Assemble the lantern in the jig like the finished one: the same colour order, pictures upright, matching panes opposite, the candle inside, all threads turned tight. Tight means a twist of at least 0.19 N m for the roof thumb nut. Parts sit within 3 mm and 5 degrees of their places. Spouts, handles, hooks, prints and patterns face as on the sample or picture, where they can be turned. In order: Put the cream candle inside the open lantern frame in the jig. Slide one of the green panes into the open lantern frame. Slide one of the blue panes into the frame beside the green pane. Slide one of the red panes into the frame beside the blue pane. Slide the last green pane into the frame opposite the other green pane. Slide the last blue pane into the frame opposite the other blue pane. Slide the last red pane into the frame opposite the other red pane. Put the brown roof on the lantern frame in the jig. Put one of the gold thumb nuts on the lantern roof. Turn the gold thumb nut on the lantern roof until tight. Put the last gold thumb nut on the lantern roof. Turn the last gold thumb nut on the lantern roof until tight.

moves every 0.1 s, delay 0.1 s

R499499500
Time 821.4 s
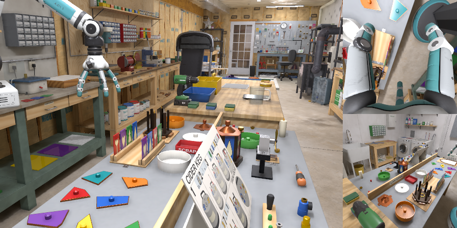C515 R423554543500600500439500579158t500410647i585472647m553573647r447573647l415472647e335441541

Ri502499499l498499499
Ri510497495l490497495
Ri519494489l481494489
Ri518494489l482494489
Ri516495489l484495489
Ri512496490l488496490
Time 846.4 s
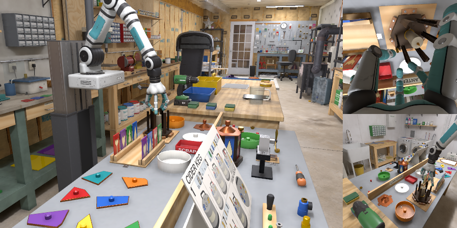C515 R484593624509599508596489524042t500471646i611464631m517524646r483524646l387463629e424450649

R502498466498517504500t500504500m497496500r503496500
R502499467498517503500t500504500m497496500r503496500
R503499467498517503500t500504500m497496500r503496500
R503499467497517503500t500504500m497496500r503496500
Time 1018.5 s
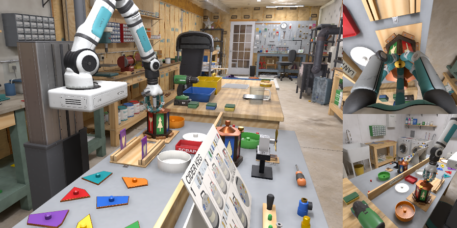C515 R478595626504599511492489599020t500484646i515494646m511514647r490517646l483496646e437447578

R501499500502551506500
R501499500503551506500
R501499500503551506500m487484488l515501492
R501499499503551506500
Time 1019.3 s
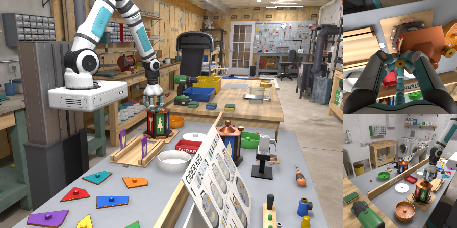C515 R478595627504599511600495508020t500483646i516494647m511514647r491516646l484496645e437447579

R501499498503552506500
R500500498502552506500
R500500498502551506500t501513493r506485492l514502494
R500500498503551505500
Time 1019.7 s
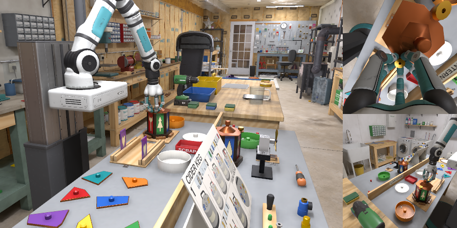C515 R478595627503599511576505435019t500483647i516494647m510514647r490515646l483494645e438447579

R499500498503551505500
R499500498502551506500t501514492i486509490m489485488r506486492l515504492
R499500498502552506500
R499500499502552505500t500509496i492506495m493491494r504492496l509503496
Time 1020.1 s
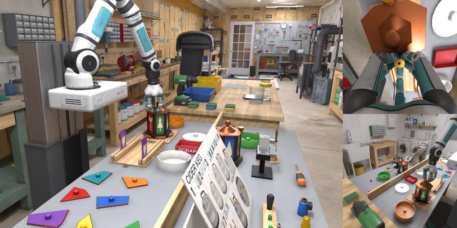C515 R479595626503599511509511401019t500482647i516494647m509513646r489514646l483493646e438447578

R499499499502551505500t500502499i499501499m499499499r501499499l502501499
R499499499502545505500t500499500i501500500m501500501r500501500l500500499
R499500499502526503500i501500500m501501500l500500499
Rt500499499i501500500m500501500l500499499
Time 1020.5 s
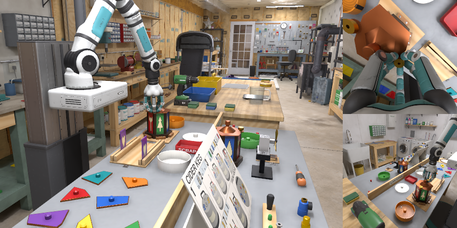C515 R478595626503599511443511419022t500480648i517493647m511514647r489516646l481493647e438447578

Ri501500500m500501500r499500500l500499500
Rt500496500i504499500m502504500r497503500l497498500
Rt500494499i508498499m504506499r495506500l494498500
Rt500495499i506499499m504505499r495506500
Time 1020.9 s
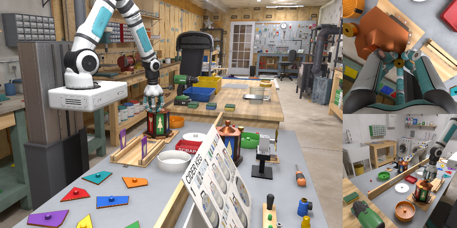C515 R478595626504599512441512420027t500478647i519493647m512517647r488518646l480492646e438447578

Rt500498500i504500500m503503500r497503501l497500501
R499498500500498500500r500500501l500501500
R499495500499491499500l501501500
R500493499499481497500r501498500
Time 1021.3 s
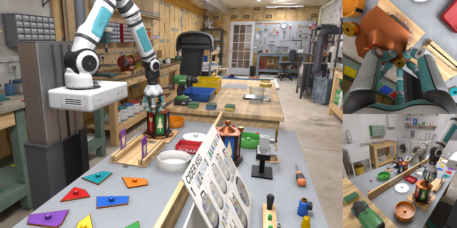C515 R478595627503599512443512418036t500475647i524492647m515520646r484522647l476492647e438447578

R500495499499466496500i499500500r501499500
R499498499498454495500
R499499499498450494500
R500499499499449494500
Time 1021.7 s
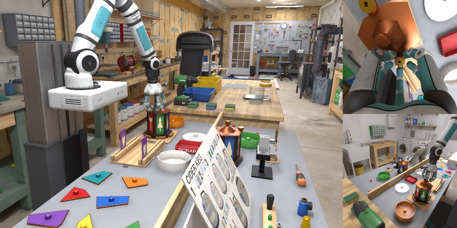C515 R478593626503599511496511401035t500475647i524492647m515521647r485520647l476492646e437447577

R500499499499449494500
R499499499498449494500
R499499500498449494500
R500499500498448494500
